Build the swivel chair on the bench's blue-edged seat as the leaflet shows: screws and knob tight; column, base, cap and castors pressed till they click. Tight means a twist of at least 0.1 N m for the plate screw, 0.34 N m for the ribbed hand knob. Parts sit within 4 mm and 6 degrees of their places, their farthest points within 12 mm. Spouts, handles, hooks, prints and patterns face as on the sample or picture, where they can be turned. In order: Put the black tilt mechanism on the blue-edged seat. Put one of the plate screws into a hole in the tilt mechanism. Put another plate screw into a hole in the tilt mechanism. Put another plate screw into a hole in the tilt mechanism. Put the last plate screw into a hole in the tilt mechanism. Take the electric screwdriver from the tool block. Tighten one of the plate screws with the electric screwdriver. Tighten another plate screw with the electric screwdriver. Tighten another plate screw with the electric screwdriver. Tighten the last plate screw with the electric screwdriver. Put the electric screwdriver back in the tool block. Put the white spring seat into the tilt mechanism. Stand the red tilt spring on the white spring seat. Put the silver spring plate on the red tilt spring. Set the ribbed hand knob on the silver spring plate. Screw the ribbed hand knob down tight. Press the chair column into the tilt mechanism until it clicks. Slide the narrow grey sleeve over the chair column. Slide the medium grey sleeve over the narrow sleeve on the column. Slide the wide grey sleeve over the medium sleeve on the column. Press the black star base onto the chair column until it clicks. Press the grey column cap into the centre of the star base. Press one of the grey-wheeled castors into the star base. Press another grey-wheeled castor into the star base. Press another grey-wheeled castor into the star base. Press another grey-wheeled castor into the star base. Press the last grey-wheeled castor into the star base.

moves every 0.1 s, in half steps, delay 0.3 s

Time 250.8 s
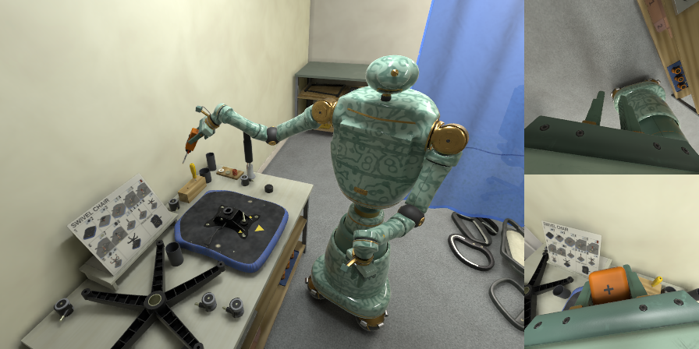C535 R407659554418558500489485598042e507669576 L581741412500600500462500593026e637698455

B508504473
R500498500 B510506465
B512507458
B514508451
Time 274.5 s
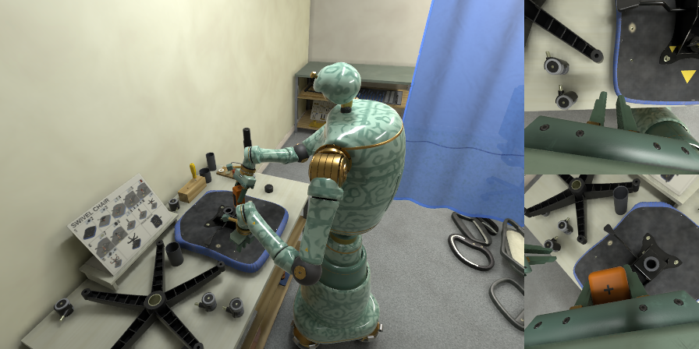C535 R464710495463589473442500582042e540682551 L470732447480597510560504580018e529690389

hold
hold
R503508501501502497500
R505518501
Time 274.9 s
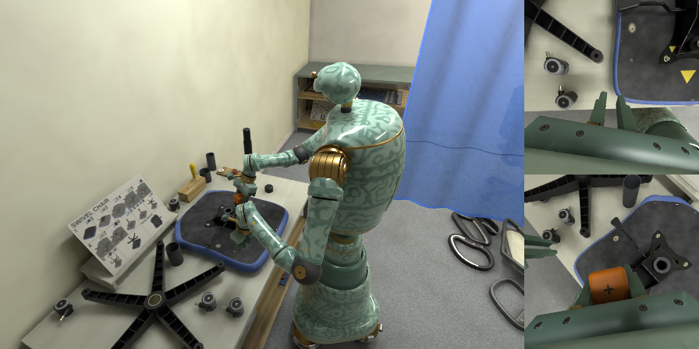C535 R466714491466590475439499579042e540682549 L470732447480597511560504580018e529690389

R503518498501500497500
R499514498
R499506498
hold
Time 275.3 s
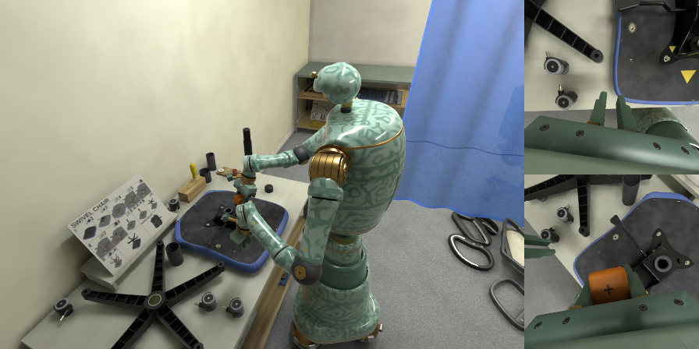C535 R466716491467591475440500580042e540682548 L470732447480597511560504580018e529690389

R502498499
hold
hold
R500500500
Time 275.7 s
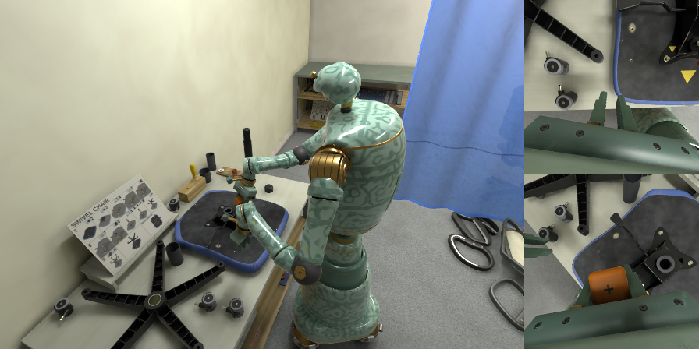C535 R466718491467591475439500579042e540682548 L470732447480597511560504580018e529690389

R499504498
R499506498
R497506499
R497504499
R497506499
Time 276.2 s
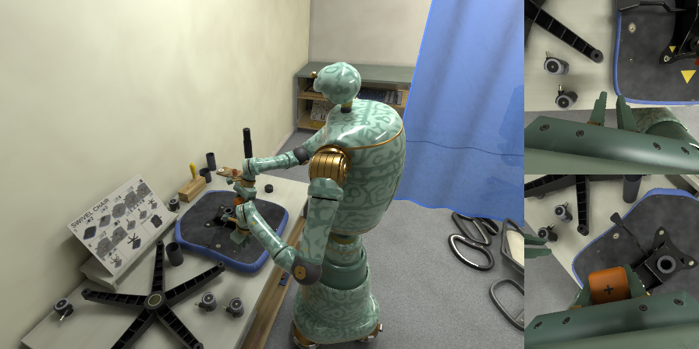C535 R465719491467591475439500579042e540682548 L470732447480597511560504580018e529690389

R499506498
hold
hold
hold
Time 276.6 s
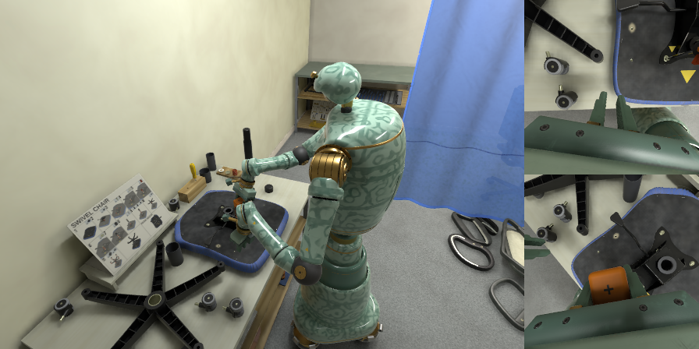C535 R465720490468592476439500579042e540682547 L470731447480597511560504580018e529690389

hold
R500508500
R500510500
R500512500
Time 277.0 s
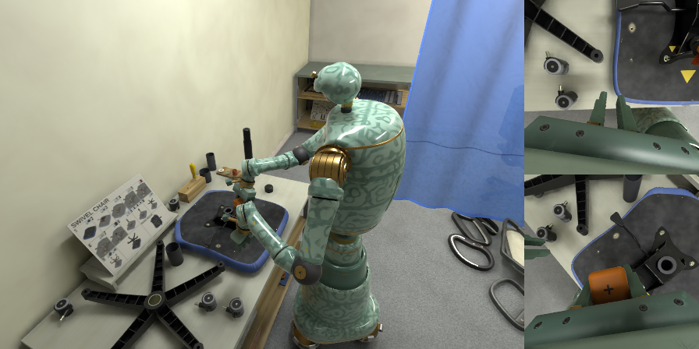C535 R465720490468592476439500579042e540682547 L470732447480597511560504580018e529690389

hold
R498512501
hold
hold
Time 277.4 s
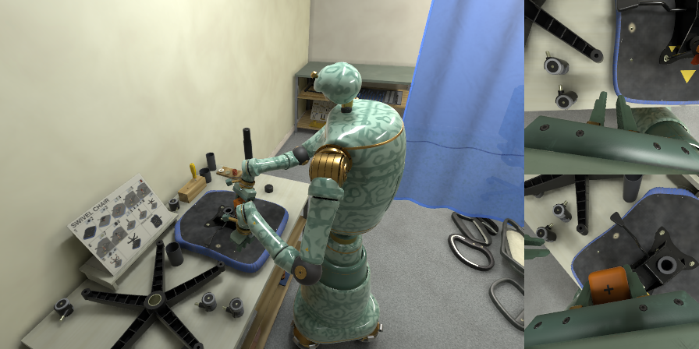C535 R465720490468592476439500579042e540682547 L470731447480597511560504580018e529690389

R500512500
hold
R500512500
hold
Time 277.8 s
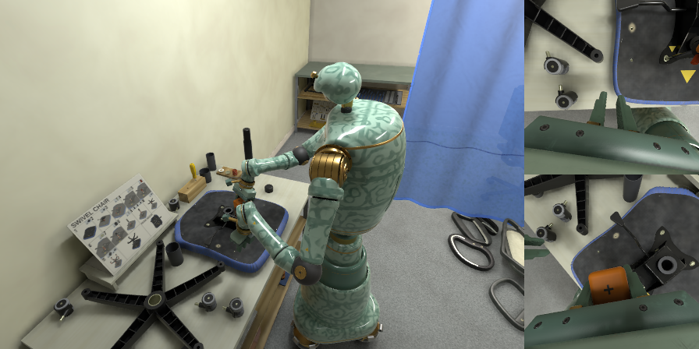C535 R465720490468592476439500579042e540682547 L470732447480597511560504580018e529690389

hold
hold
hold
R498512501
